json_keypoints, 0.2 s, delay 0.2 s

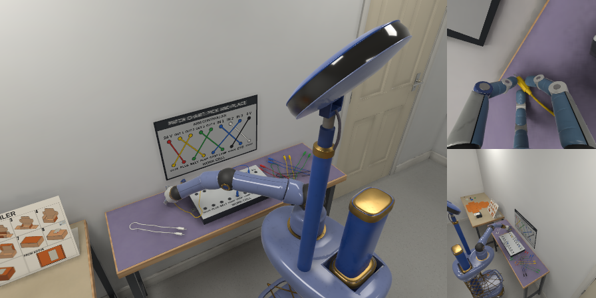R 755 324 18, 73 -6 -68, -68 6 -74, 18, tips 0 -17 147, 15 7 147, -16 8 146. Base. Camera -438 727 1157, 69 -45 -57, -58 -81 -6
{"arm": {"points": [667.5, 332.0, 99.1, 768.3, 323.3, 31.8, 742.6, 325.5, 3.8], "thumb": [0.0, -16.8, 146.7], "index": [15.4, 7.3, 146.6], "middle": [-15.5, 7.6, 146.2]}, "base": [0.0, 0.0, 0.000]}

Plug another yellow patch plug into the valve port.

{"arm": {"points": [667.6, 332.1, 95.8, 764.7, 323.8, 24.5, 746.4, 325.3, 4.5], "thumb": [0.0, -12.0, 145.7], "index": [9.1, 4.7, 144.8], "middle": [-9.9, 6.1, 145.3]}, "base": [0.0, -0.2, 0.000]}
